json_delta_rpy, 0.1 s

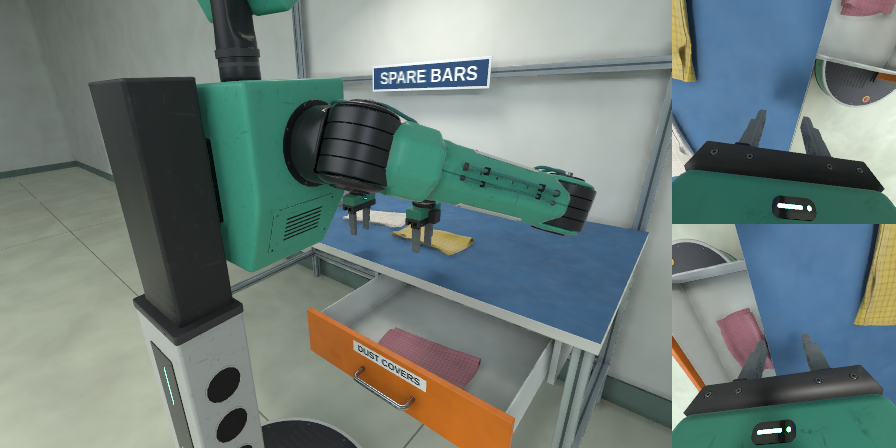R 524 -100 883, -2 0 -100, 100 -1 -2, 52. L 521 130 881, -1 0 -100, -100 0 1, 52. Base. Camera -338 -597 1332, 67 65 -36, 68 -73 -5

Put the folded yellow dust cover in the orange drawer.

{"right": {"position": {"x": 5.2, "y": 1.3, "z": -0.9}}, "left": {"position": {"x": 6.2, "y": -2.6, "z": -0.2}}}
